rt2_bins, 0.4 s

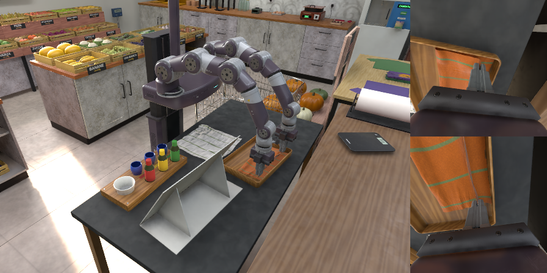R 543 -164 42, 0 0 -100, 99 -10 0, 2. L 565 73 42, -1 0 -100, 100 -9 -1, 2. Base. Camera 857 -1102 836, -46 71 -54, 83 56 2

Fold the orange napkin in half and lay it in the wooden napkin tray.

0 133 128 118 128 128 128 255 133 127 118 128 128 128 254 128 128 128
